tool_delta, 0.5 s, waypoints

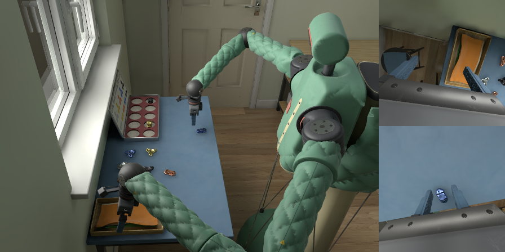R 49 1143 1478, -1 100 0, -4 0 100, 46. L -217 1005 739, -26 97 -1, -5 0 100, 110. Base. Camera 1217, 1 63 78, 100 -2 0

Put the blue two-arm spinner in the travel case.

R451492512500499476500 L500500500 B500500500
